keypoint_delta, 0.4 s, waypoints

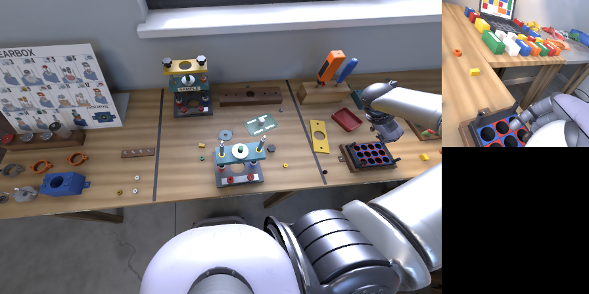R 555 517 312, 33 91 24, 58 0 -81, 25, tips 13 13 105, 13 65 105, 5 36 63, -8 34 56. Base. Head -6 63. Camera 615, 0 89 45, 100 0 0

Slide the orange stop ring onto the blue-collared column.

R501501500503499496498499503t500500500i500500500m500500501r501500499 B477392502 E500499
